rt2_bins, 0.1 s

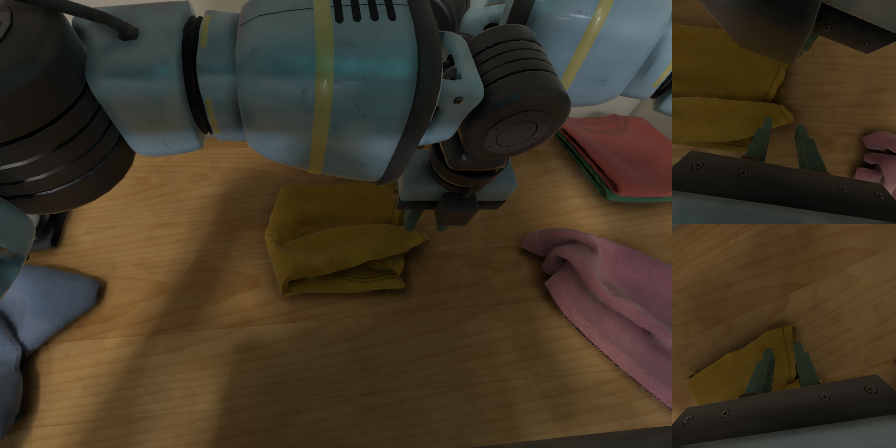R 580 -134 59, 0 1 -100, -17 -99 -1, 27. L 471 -149 67, 21 -1 -98, -8 -100 -1, 32. Base. Head -5 52. Camera 220 -6 397, 61 -5 -79, -9 -100 0

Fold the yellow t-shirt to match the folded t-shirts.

0 128 128 128 128 128 128 192 128 128 128 128 128 128 180 128 128 128 128 128
